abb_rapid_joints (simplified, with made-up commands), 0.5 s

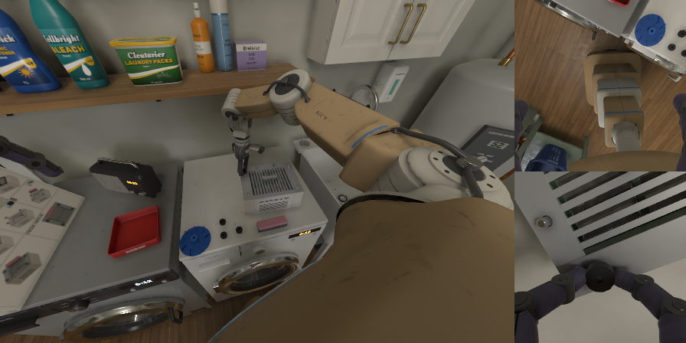R joints 95 28 -128 50 -64 26 -3, 498 -401 127, 1 0 -100, -50 87 0, 19, tips 0 -19 145, 0 18 146. L joints 156 -10 -146 73 -33 80 -88, 398 95 486, 0 0 -100, 0 -100 0, 126, tips 0 75 146, 0 -74 147. Torso joints 624. Base. Head -45 44. Camera 75 -61 647, 51 -51 -70, -71 -71 0
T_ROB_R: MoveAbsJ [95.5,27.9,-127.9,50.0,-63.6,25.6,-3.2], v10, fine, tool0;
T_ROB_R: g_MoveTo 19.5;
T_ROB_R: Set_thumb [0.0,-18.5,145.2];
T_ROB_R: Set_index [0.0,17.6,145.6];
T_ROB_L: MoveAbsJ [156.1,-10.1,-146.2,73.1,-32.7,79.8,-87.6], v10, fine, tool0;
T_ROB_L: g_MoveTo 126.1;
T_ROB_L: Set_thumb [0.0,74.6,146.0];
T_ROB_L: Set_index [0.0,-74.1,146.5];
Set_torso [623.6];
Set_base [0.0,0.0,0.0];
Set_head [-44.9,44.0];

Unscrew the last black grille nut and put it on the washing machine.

T_ROB_R: MoveAbsJ [96.1,27.5,-129.2,50.8,-62.9,25.9,-68.2], v20, fine, tool0;
T_ROB_R: g_MoveTo 5.0;
T_ROB_R: Set_thumb [0.0,-4.6,139.6];
T_ROB_R: Set_index [0.0,-3.1,136.9];
T_ROB_L: MoveAbsJ [156.1,-10.1,-146.3,72.9,-32.7,79.9,-87.7], v10, fine, tool0;
Set_base [0.0,-0.1,0.0];
